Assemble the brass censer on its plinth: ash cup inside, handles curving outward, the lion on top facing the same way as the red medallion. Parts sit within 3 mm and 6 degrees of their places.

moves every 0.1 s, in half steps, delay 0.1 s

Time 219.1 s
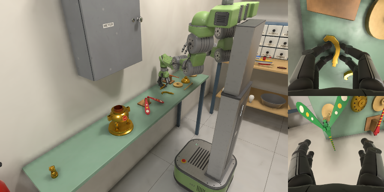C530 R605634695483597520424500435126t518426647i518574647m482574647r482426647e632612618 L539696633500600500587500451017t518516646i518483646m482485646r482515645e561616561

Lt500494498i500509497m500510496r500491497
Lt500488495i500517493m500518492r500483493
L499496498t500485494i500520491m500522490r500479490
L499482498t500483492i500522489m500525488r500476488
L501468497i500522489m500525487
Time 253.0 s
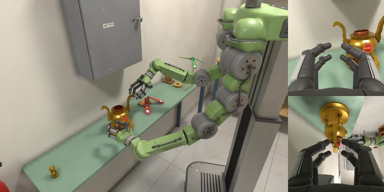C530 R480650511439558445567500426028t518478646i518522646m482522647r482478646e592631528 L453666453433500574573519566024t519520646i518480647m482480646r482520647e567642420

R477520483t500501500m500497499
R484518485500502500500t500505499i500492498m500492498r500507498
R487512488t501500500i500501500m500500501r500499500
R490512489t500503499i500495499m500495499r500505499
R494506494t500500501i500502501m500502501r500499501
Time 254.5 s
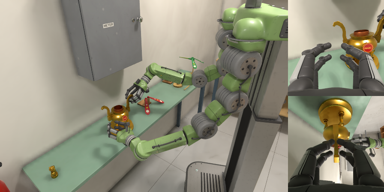C530 R474656507438558446566500425003t518491647i518509647m482517647r482482647e588632527 L453666453433500574573519566024t519520646i518480647m482480646r482520647e567642420

Rt500503499i500496499m500495499r500505499
Rt500506497i500491496m500489497r500512497
Rt500503500i500497500m500496500r500505500
Rt500502500m500500501r500500501
Rt500503499i500495498m500497499r500503499
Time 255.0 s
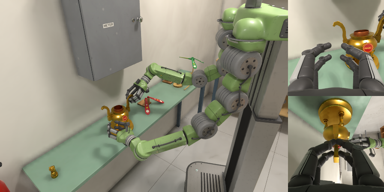C530 R474656507438558446566500425000t518494647i518506647m482513646r482487646e588632527 L453666453433500574573519566024t519520646i518480647m482480646r482520647e567642420

hold
Rt500505497i500492496m500494498r500505498
Rt500505498
Ri500493497
hold
R500496500503500497500t500504498
R499494496506500494500
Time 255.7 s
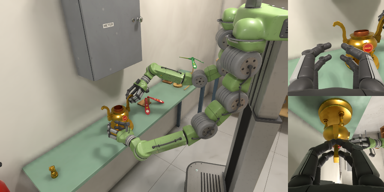C530 R474656507438558446566500425000t518494647i518506647m482512646r482488646e588632527 L453666453433500574573519566024t519520646i518480647m482480646r482520647e567642420

R496494495508500493500i500494498
R497494497506500494500
R499496498
R502498499t500503498i500494497
hold
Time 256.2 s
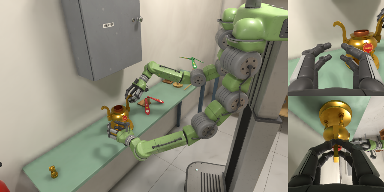C530 R473655506442563449566500425000t518494647i518506647m482512646r482487646e585630526 L452666453433500574573519566024t519520646i518480647m482480646r482520647e567642420

R503500501500500500500
Ri500495498
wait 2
Rt500501499i500498498m500497499r500504499
Rt500494500i500506500m500502500r500499500
Rt500486500i500515500m500507500r500493500
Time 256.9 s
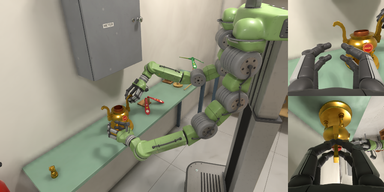C530 R473655506442563449566500425000t518493646i518506646m482512646r482487646e585630526 L453666453433500574573519566024t519520646i518480647m482480646r482520647e567642420

Rt500485500i500516500m500508500r500492500
R502498499t500490500r500493500
Rt500497500i500505500
hold
hold
R506494504
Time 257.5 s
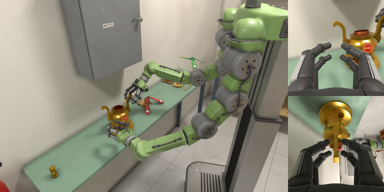C530 R473655506442563449566500425028t518478646i518522646m482521646r482479646e585630526 L453666453433500574573519566024t519520646i518480647m482480646r482520647e567642420

R512488509
R517482513t500501500i500499500
R521480516e510490505 Le497502499
R524476519
R527472522
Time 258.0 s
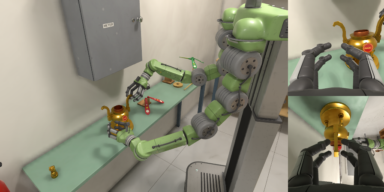C530 R476652508442563449566500425027t518479646i518521646m482521646r482479646e587629527 L453666453433500574573519566024t519520646i518480647m482480646r482520647e567643420

R524476519
R512486511
hold
hold
hold
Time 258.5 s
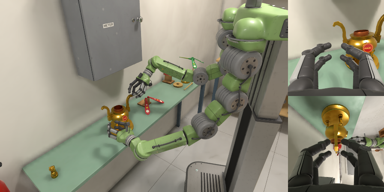C530 R479648511442563449566500425026t518479646i518521646m482521646r482479646e589628528 L453666453433500574573519566024t519520646i518480647m482480646r482520647e567643420

R517500517499506492500t500494500i500506500m500507500r500494500
R533502539497514484500t500489500i500511500m500511500r500489500
R551502565494522477500
R562504580491528469500
R568502588490532467500
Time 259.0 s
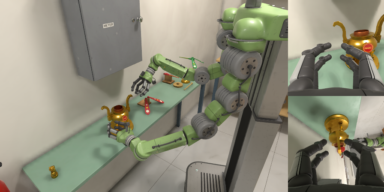C530 R487649521444569454556490418046t518469646i518531646m482530646r482469646e592627529 L453666453433500574573519566024t519520646i518480647m482480646r482520647e567643420

R568502590492534467500
R568502590492536467500
R568502590493536469500
R570502590495538468500
R570502590496538470500
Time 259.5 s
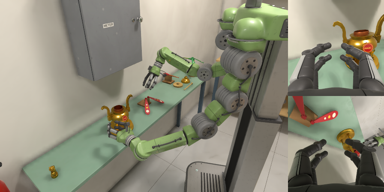C530 R504650544453580464523472407048t518468646i518532646m482532646r482468646e598623532 L453666453433500574573519566024t519520646i518480647m482480646r482520647e567643420

R568502590496540472500e507486514
R568504590498540471500e504494518
R568502590499542473500e500496519
R568502590499542475500
R570502590499542475500e501490521
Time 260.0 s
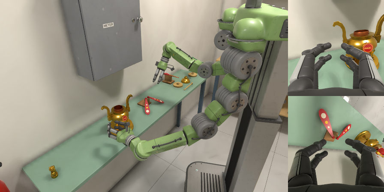C530 R521651567463590477482468407048t518468646i518532646m482532646r482468646e601620535 L453666453433500574573519566024t519520646i518480647m482480646r482520647e567643420

R570502590502544476500e500494523
R568502590503544478500e500494523
R568502590503544480500
R568502590505544479500
R568504588506546481500
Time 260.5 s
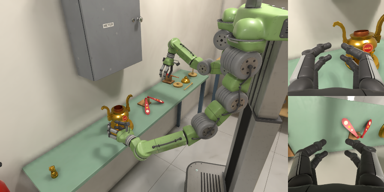C530 R539652591474596489443476422048t518468646i518532646m482532646r482468646e602618541 L453666453433500574573519566024t519520646i518480647m482480646r482520647e567643420

R568502588507546483500
R569502588509546484500
R570502590510546486500
R568504590510546486500
R568502588512546487500
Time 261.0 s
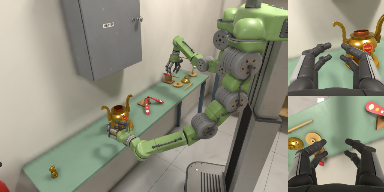C530 R556654614487599503414490450048t518468646i518532646m482532646r482468646e602615548 L453666453433500574573519566024t519520646i518480647m482480646r482520647e567643420

R568502588515546488500
R568504588516546490500
R568504590516546490500
R568502588516546492500
R568504588517546494500
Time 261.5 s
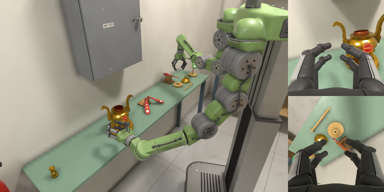C530 R572655635499599515401501484048t518468646i518532646m482532646r482468646e603615558 L453666453433500574573519566024t519520646i518480647m482480646r482520647e567643420

R565512587522548496500
R561526582524548496500
R549554565525550498500
R535578545525548498500
R519580525521538499500
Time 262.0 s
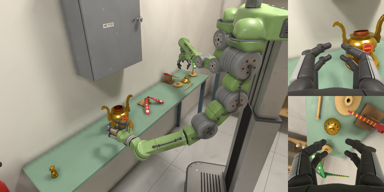C530 R588661657512595528404504527048t518468646i518532646m482532646r482468646e604617567 L453666453433500574573519566024t519520646i518480647m482480646r482520647e567643420

R508562512517526500500
R503534503511512500500
hold
hold
hold
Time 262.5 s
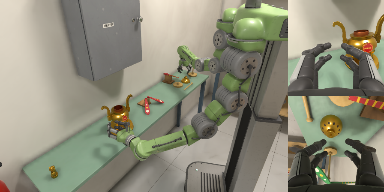C530 R591674661519592536411500546048t518468646i518532646m482532646r482468646e604623566 L453666453433500574573519566024t519520646i518480647m482480646r482520647e567643420

R499498498
hold
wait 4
R501496497
hold
hold
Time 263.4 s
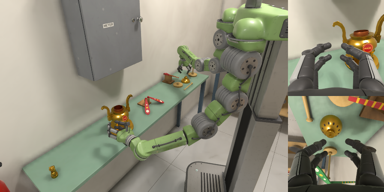C530 R591674661519591536411500546048t518468646i518532646m482532646r482468646e604623565 L453666453433500574573519566024t519520646i518480647m482480646r482520647e567643420

R501498497
hold
R503498497
R514500493
R528506488500502500500
R529526492
R522542501t500502500i500498500m500498500r500502500
R513544506t500505500i500495500m500495500r500504500
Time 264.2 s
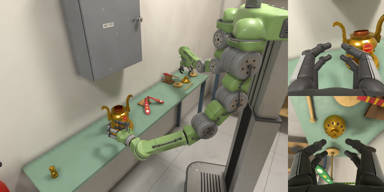C530 R594675659519591536412500547048t518468646i518532646m482532646r482468646e606624564 L453666453433500574573519566024t519520646i518480647m482480646r482520647e567643420

R506534506r500505500
R503524503t500505500i500495500m500495500r500504500
R502516499t500501500i500499500m500499500r500501500
Rt500507499i500490498m500490498r500510498
Rt500501500i500498500m500499500r500502500
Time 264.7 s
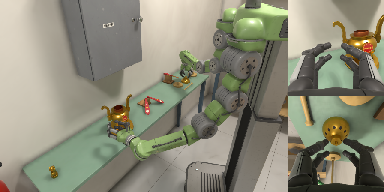C530 R596685661519592535412500547037t518474646i518527646m482526646r482473646e606626564 L453666453433500574573519566024t519520646i518480647m482480646r482520647e567643420

Rt500505499i500494499m500494499r500506499
Rt500510497i500485496m500486496r500513496
Rt500521492i500471488m500472488r500528489
Rt500526488i500464481m500467482r500533483
Rm500478487r500523487
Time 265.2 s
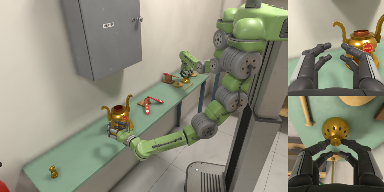C530 R596685661519591536412500547024t518480645i518520645m482509641r482490642e606626564 L453666453433500574573519566024t519520646i518480647m482480646r482520647e567643420

R502492499t500527487i500462480m500480489r500521489
R502482499r500520489
R502474499
R501472497
R501476496
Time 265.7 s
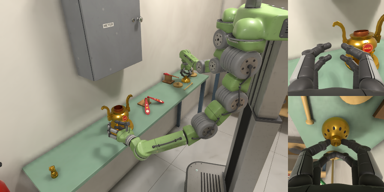C530 R597683661519591536412500547023t518481645i518520646m482505640r482495640e606626564 L453666453433500574573519566024t519520646i518480647m482480646r482520647e567643420

hold
R499492498
hold
hold
hold
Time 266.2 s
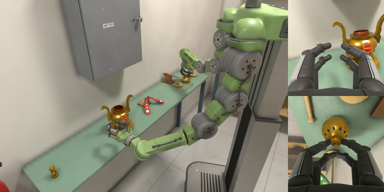C530 R596680661519591536412500547023t518481645i518520646m482505640r482495640e606625564 L453666453433500574573519566024t519520646i518480647m482480646r482520647e567643420

hold
R491476499
R477452502
R462422505503502501500
R451406505
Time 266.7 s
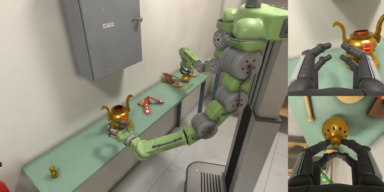C530 R595678661519591536412500547023t518481645i518520646m482505640r482495640e605624565 L453666453433500574573519566024t519520646i518480647m482480646r482520647e567643420

R445394507500502500500
R444396503
R441402489500498500500
R437414467500494500500
R437436437500486500500e477494472
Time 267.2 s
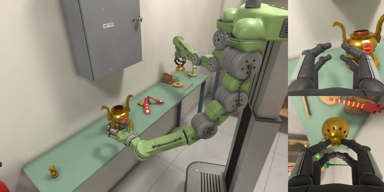C530 R580652662519591536412500547023t518481645i518520646m482505640r482495640e598612570 L453666453433500574573519566024t519520646i518480647m482480646r482520647e567643420

R438458414498480501500
R441476400498476501500
R442480397500476500500
R444486397498476501500
R443488399498476501500
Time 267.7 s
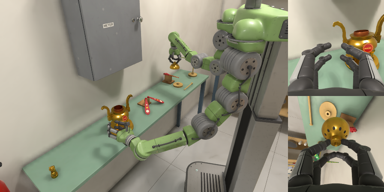C530 R564641642513591540405500532023t518481645i518520646m482505640r482495640e595614557 L453666453433500574573519566024t519520646i518480647m482480646r482520647e567644420

R442488397498476501500
R444488397498476501500
R444486397498476501500
R444486397498476501500
R442486397498476501500
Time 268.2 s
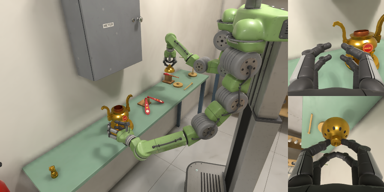C530 R548638616504591542401499511023t518481645i518520646m482505640r482495640e596615543 L453666453433500574573519566024t519520646i518480647m482480646r482520647e567644420

R442486397498476501500
R442486397498476501500
R445486399497474499500e481522477 Le491484499
R445488399497474499500
R443488399498476501500
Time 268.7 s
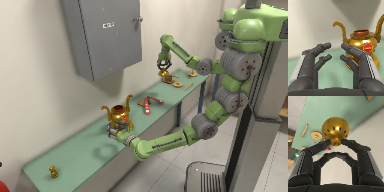C530 R535635593496591542400499492023t518481645i518520646m482505640r482495640e596616533 L453666453433500574573519566024t519520646i518480647m482480646r482520647e567643420

R443488399498476501500
R445486399498476501500
R445486399498476501500
R443486399498474501500
R443484399498474501500
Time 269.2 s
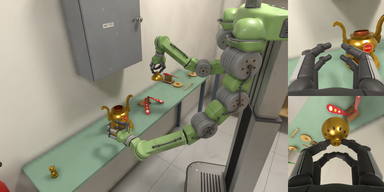C530 R518631565487591540405500469023t518481645i518520646m482505640r482495640e591614527 L453666453433500574573519566024t519520646i518480647m482480646r482520647e567642420

R443486399498476501500e463490473
R444486401498476501500
R444484401498474501500
R445482401498474501500
R445484401499476503500
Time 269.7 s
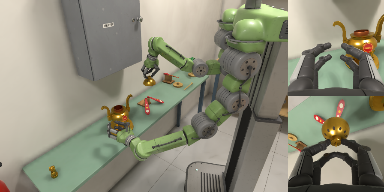C530 R502628539479591536414500449023t518481645i518520646m482505640r482495640e582610520 L452666453433500574573519566024t519520646i518480647m482480646r482520647e567642420

R445484401499476503500
R444484403500476500500
R444484403500474500500
R444484403498474501500
R444484403499476503500
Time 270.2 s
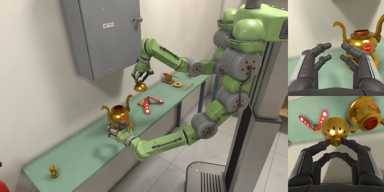C530 R487625513472591531427501432023t518481645i518520646m482505640r482495640e571604510 L452666453433500574573519566024t519520646i518480647m482480646r482520647e567642420

R444484403499476503500
R444484403499474503500
R442486408499474503500
R434506428499472503500
R428532458498468501500
